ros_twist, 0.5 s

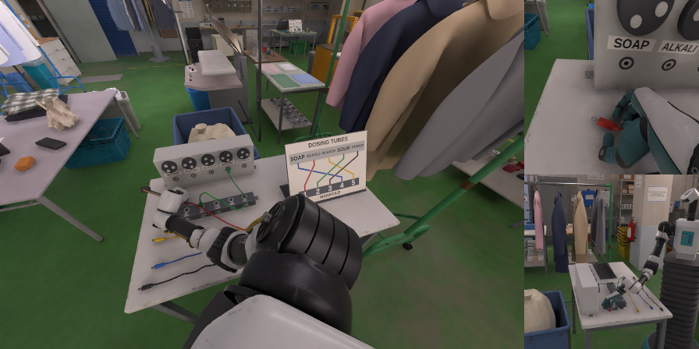R 607 -373 819, 43 14 -89, 26 -97 -3, 16, tips 17 25 107, 17 68 108, 7 43 74, -10 40 66, -21 39 59. Base. Head -67 45. Camera 28 -79 1514, 27 -65 -71, -92 -39 1

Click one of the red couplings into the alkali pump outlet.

twist: {linear: {x: 0.013, y: 0.006, z: -0.011}, angular: {x: -0.02, y: -0.01, z: -0.07}}
gripper: {position: 0.016}
thumb: {thumb_x: 0.000, thumb_y: 0.000, thumb_z: 0.000}
index: {index_x: 0.000, index_y: 0.000, index_z: 0.000}
middle: {middle_x: 0.000, middle_y: 0.000, middle_z: 0.000}
ring: {ring_x: 0.000, ring_y: 0.000, ring_z: 0.000}
little: {little_x: 0.000, little_y: 0.000, little_z: 0.000}
cmd_vel: {linear: {x: 0.000, y: 0.000}, angular: {z: 0.000}}
head: {pan: 0.00, tilt: 0.00}
